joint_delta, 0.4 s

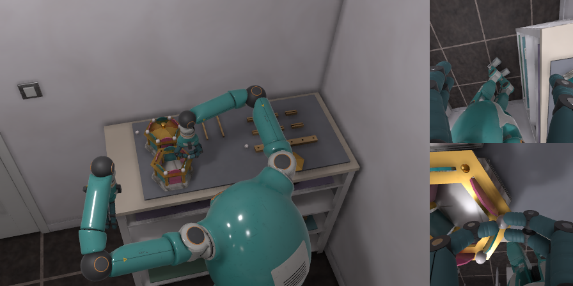R joints 116 57 -81 108 -76 85 16, 450 -95 119, 0 1 -100, -51 -86 0, 6, tips 0 -12 129, 12 11 130, -12 10 130. L joints 124 101 -69 115 -58 111 4, 354 340 288, 0 1 -100, 73 -69 -1, 126, tips 0 75 145, 12 -74 147, -12 -74 147. Torso joints 435. Base. Camera -521 710 1682, 46 -46 -76, -69 -72 1

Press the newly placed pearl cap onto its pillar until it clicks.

R497499498502497497501515t500493501i500508501m500508501 L500500500500500500500500 B500500500
